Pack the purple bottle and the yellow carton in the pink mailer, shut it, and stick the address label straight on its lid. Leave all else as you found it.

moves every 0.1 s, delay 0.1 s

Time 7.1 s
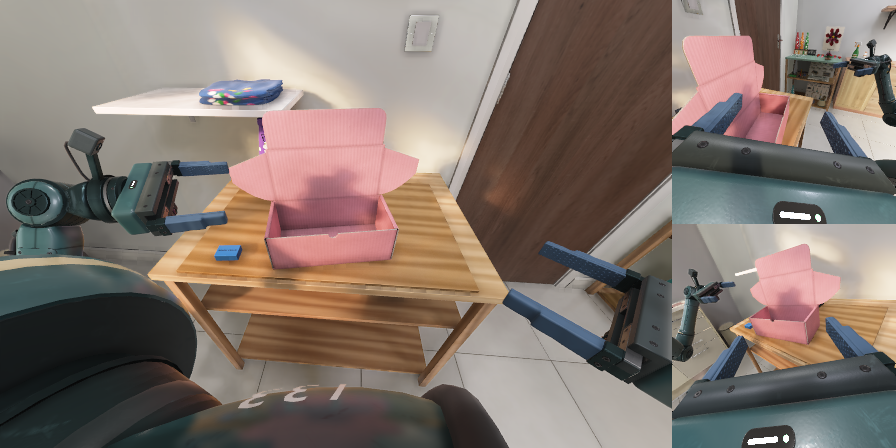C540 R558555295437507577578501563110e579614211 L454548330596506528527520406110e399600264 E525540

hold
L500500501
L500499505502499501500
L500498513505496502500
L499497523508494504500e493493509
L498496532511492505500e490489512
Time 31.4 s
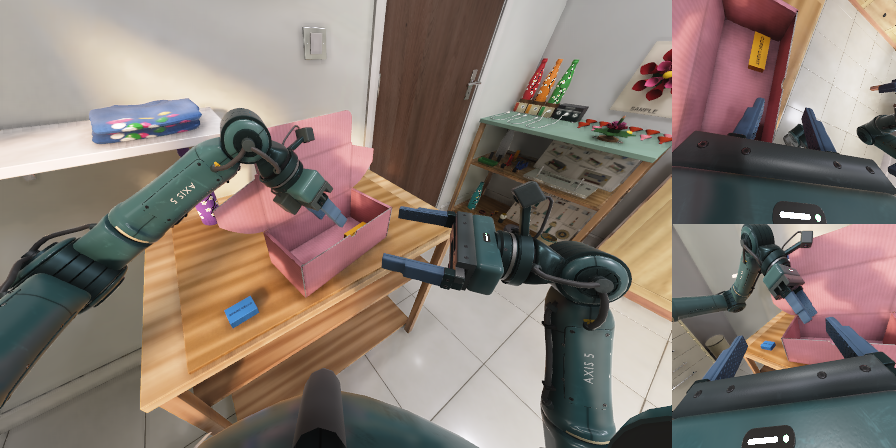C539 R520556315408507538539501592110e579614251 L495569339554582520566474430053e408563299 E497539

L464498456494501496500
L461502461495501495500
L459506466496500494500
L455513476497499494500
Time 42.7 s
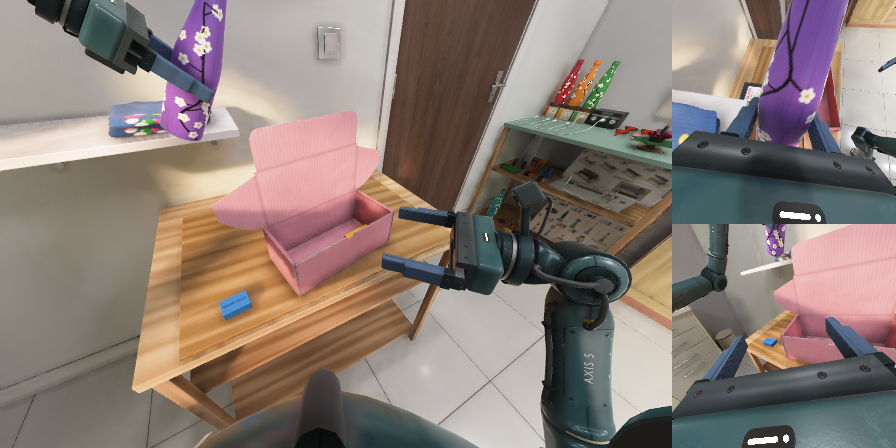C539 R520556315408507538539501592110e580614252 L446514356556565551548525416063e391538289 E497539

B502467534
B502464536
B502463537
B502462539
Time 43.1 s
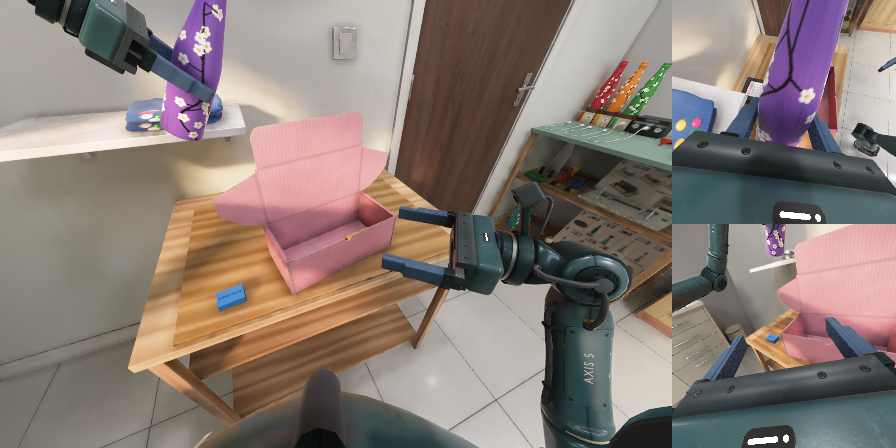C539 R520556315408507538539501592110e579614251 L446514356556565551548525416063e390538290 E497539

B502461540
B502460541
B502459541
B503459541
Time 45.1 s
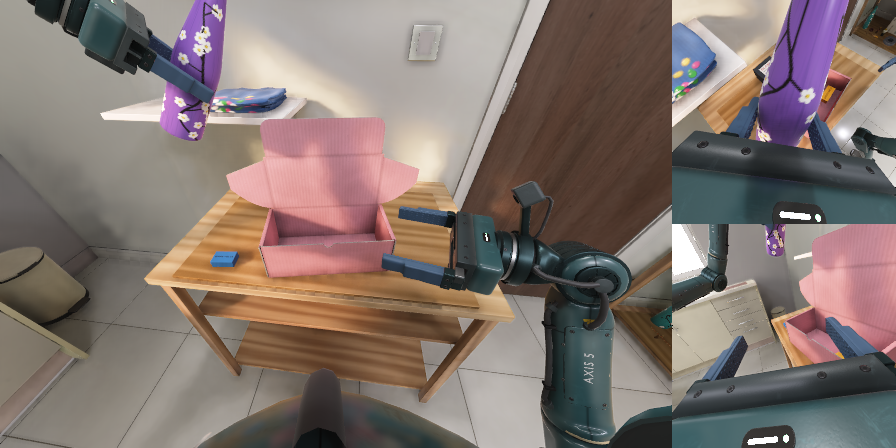C539 R520556315408507538539501592110e579614251 L446514356556565551548525416063e390538290 E497539

B500496504
hold
hold
hold
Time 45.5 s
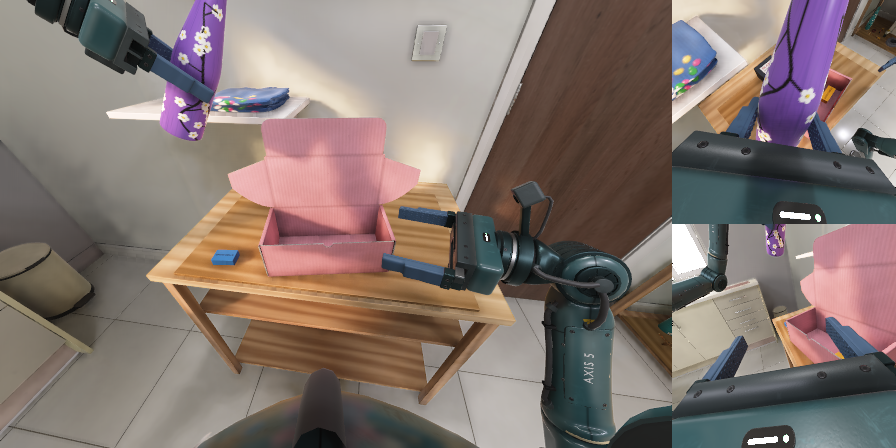C539 R520556315408507538539501592110e579614251 L446514356556565551548525416063e390538290 E497539

R504498506500499497460 L506504499499500502500
R510497515500499494460 L514511498497501505500
R518495527500498489460 L525521497494501510500
R523493536500498485460 L533529496492501514500
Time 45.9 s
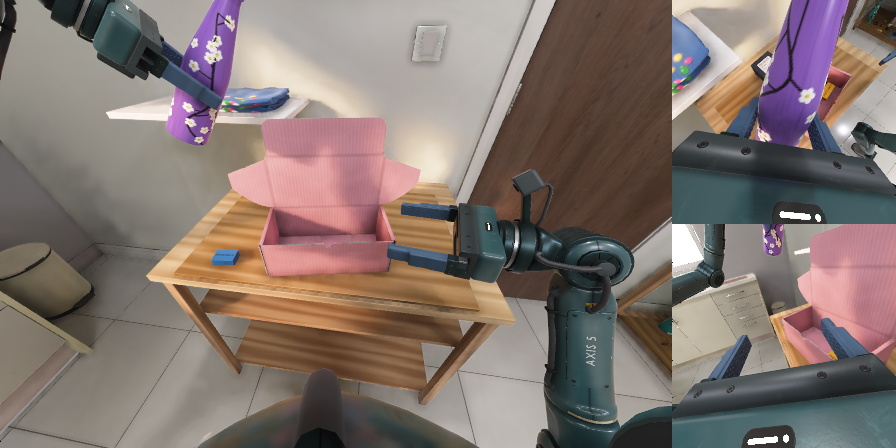C539 R524555321408515537537498593089e585610260 L451519356551571548545525414063e393537292 E497539

R525492542500498483460 L537534495492501516500
R523493544500497482460e522460547 L536536495492502516500
R521494546500496482460e515458545 L533537496492502515500
R520494548499496482463e510456543 L531539498491502515500e524492513
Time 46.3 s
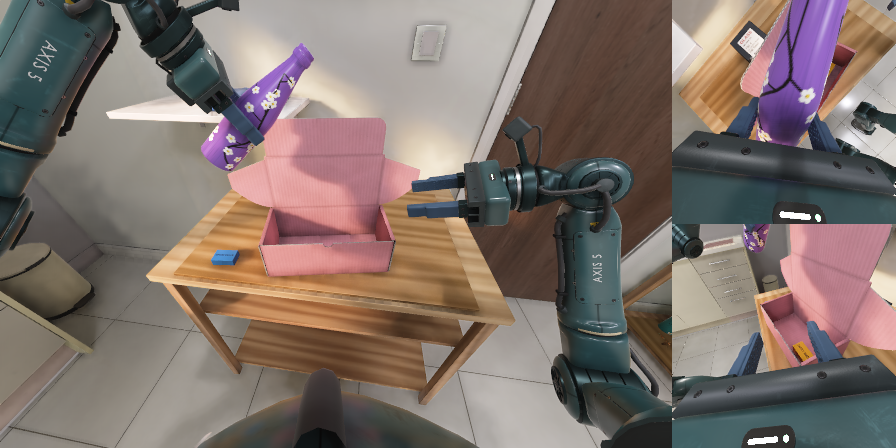C539 R533552337413535533532490594058e593598276 L465532354536585539538524411063e400536297 E497539

R521495548498495483500e505454540 L529541501491502516500e525490512
R520495547497494483500e501451537 L526541502492502516500e527487511
R519496545496494483500e502446532 L523541504492502516500e531492512
R518497542496493483500e501443527 L521540505491502516500e535496512
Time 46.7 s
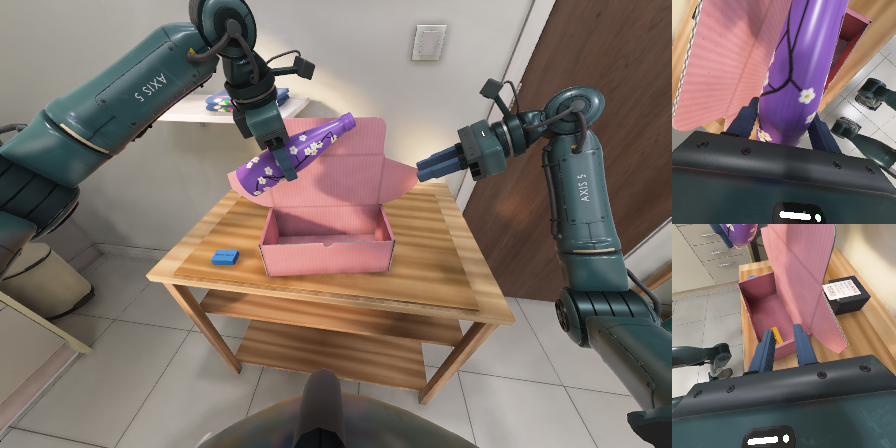C539 R543549359423560523519487597025e596572296 L478552355513596525530520407063e414531304 E497539

R517499537496493483500e497443523 L519538506491502516500e537495510
R516501532495493483500e491445520 L515537506492501515500e539495510
R513503526495493483500e484449518 L510533504492501515500e537497507
R510505521495493483500e478455516 L507531502492501514500e535497505
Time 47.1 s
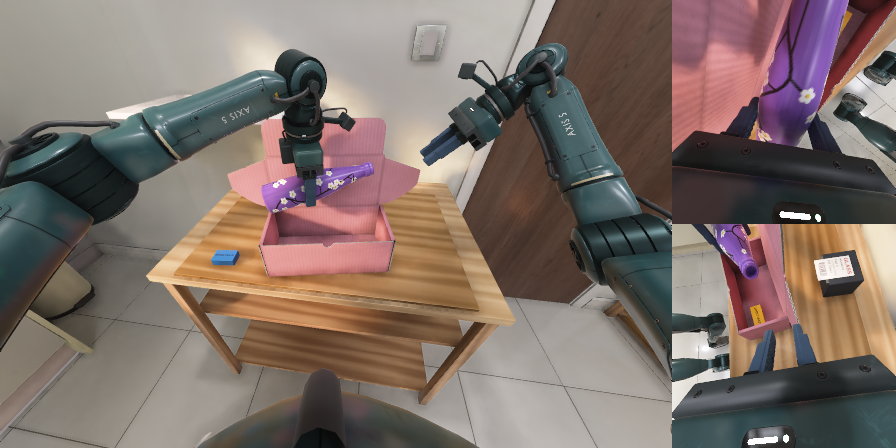C539 R549548371435575512508491599025e594554303 L484566357493599513524515404063e426530307 E497539

R506508515495493484500e473463514 L504522501494501511500e527499503
R504508510495493485500 L501513501496501507500e518502502
R502507505496495488500 L500505500e508500501
R501505502497497491500 L500501499499500501500
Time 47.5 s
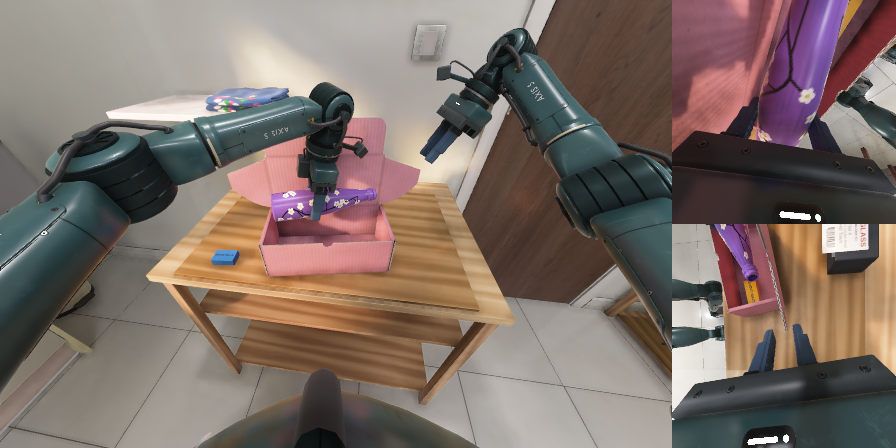C539 R552551377454589499496499600025e582535310 L486575357479598505521509403063e439530309 E497539

hold
R500500501500499499500 L500499500
hold
R499500500
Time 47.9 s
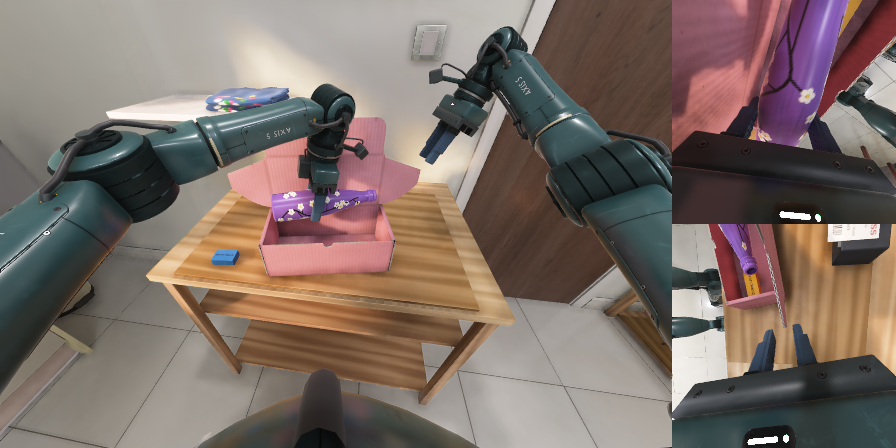C539 R552551378457590497494500600025e579534311 L486575357479598505521509403063e439530309 E497539

hold
hold
L499506502502499500500
R500500500 L498513504503499501500
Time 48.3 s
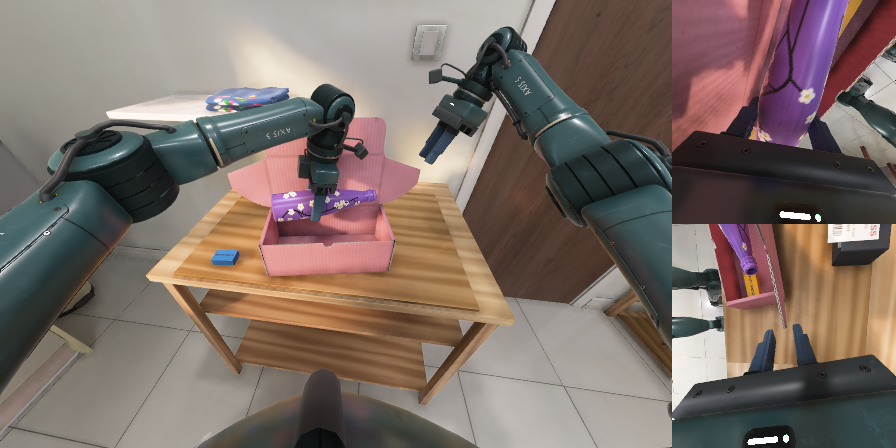C539 R552551378457590497494500600025e579534311 L486575358479598505521509403063e439530309 E497539

L497523505503499501500
L498530505503499501500
L498535503
L499535501
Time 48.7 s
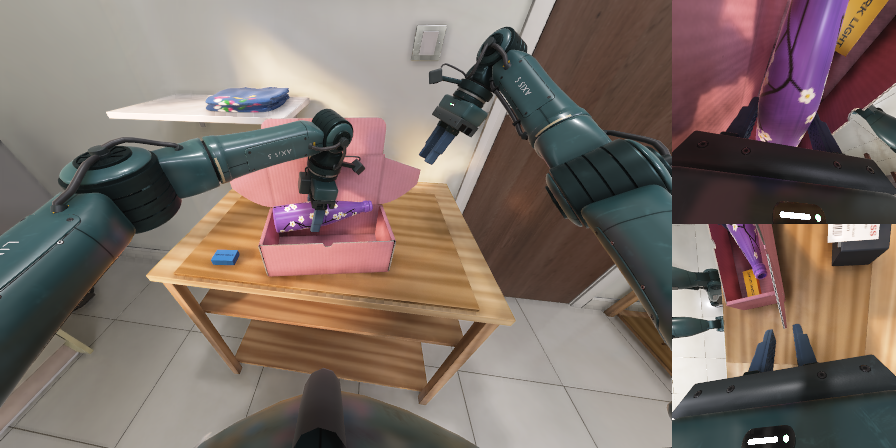C539 R552551378457590497494500600025e579534311 L484586360477597509523514404063e437534309 E497539

L500533500
L501529500
L501522500
L500515500
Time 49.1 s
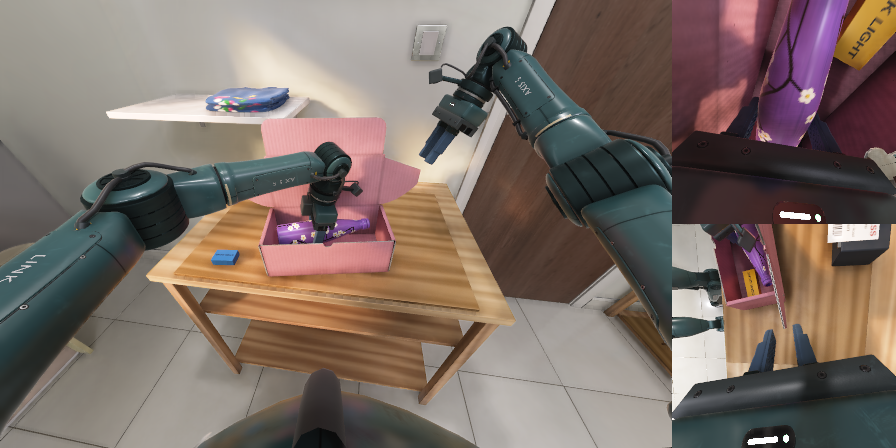C539 R552551378457590497494500600025e579534311 L484600360477597509523514404063e437541309 E497539

L500511500
L500510500
L500507500
L500504500
